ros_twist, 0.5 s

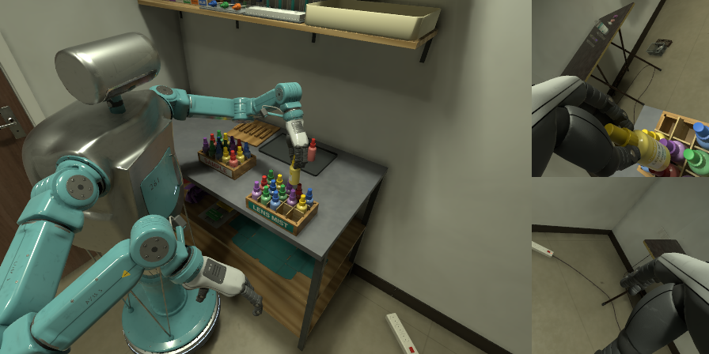R 439 -349 200, 0 0 -100, 100 0 0, 96, tips 15 -12 123, 21 106 124, 4 106 125. L 547 132 221, 2 -3 -100, -50 86 -4, 15, tips 16 -32 124, 23 -63 125, 6 -62 125. Base. Camera 548 -621 752, -10 78 -62, 99 14 1

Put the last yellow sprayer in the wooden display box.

right_twist: {linear: {x: 0.000, y: 0.000, z: 0.000}, angular: {x: 0.00, y: 0.00, z: 0.00}}
right_gripper: {position: 0.096}
right_thumb: {thumb_x: 0.000, thumb_y: 0.000, thumb_z: 0.000}
right_index: {index_x: 0.000, index_y: 0.000, index_z: 0.000}
right_middle: {middle_x: 0.000, middle_y: 0.000, middle_z: 0.000}
left_twist: {linear: {x: -0.033, y: -0.106, z: -0.007}, angular: {x: 0.00, y: -0.02, z: -0.27}}
left_gripper: {position: 0.000}
left_thumb: {thumb_x: 0.000, thumb_y: 0.000, thumb_z: 0.000}
left_index: {index_x: 0.000, index_y: 0.000, index_z: 0.000}
left_middle: {middle_x: 0.000, middle_y: 0.000, middle_z: 0.000}
cmd_vel: {linear: {x: 0.000, y: 0.000}, angular: {z: 0.000}}
